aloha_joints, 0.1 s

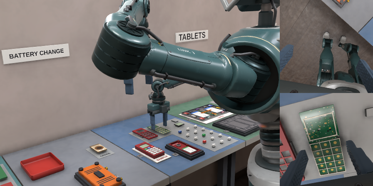R joints 68 48 -90 64 -96 69 -136, 528 -376 851, 0 2 -100, -44 -90 -1, 67. L joints 117 55 -86 123 118 -103 72, 327 202 1211, -1 -1 -100, 0 -100 1, 110. Torso joints 477. Base. Camera -45 920 1401, 45 -86 -26, -89 -45 -4
[2.046, 0.966, -1.499, 2.150, 2.068, -1.795, 1.251, 1.00, 1.184, 0.835, -1.565, 1.122, -1.671, 1.204, -2.381, 0.61, 0.477, 0.000, 0.000, 0.000]

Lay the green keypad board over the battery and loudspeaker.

[2.046, 0.966, -1.499, 2.150, 2.067, -1.795, 1.251, 1.00, 1.179, 0.830, -1.571, 1.123, -1.685, 1.194, -2.369, 0.61, 0.477, 0.000, 0.000, 0.000]
